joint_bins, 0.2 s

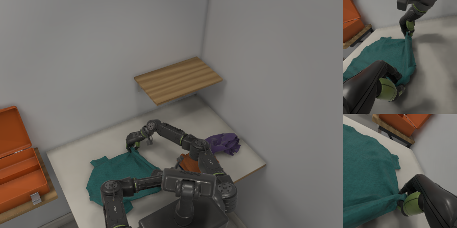R joints 75 21 -79 44 109 -54 -48, 657 -114 29, 0 10 -99, 53 85 9, 0, tips 16 41 123, 16 56 124, 7 45 62, -10 43 56, -22 42 51. L joints 75 -11 -97 94 39 -106 143, 405 -149 40, 18 -26 -95, -82 -58 1, 0, tips 17 -43 122, 21 -59 125, 4 -57 125, -12 -53 122, -27 -54 109. Torso joints 365. Base. Camera -382 363 1429, 59 -41 -70, -54 -84 5

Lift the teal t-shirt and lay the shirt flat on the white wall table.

128 128 128 127 128 128 127 0 127 120 131 127 135 131 128 129 129 128 128 129 128 128 129 124 128 131 127 123 126 124 1 127 135 131 128 123 130 128 124 129 128 124 128 127 124 128 128 128 128 128
